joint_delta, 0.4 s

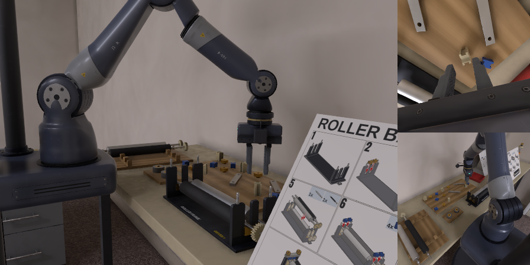R joints 31 49 79 0 53 -87, 488 -257 81, -1 0 -100, 83 -56 -1, 32. Torso joints 496. Base. Camera -94 -979 337, 48 86 -17, 87 -49 0

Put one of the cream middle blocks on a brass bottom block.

R500508503502484494500 B500500500
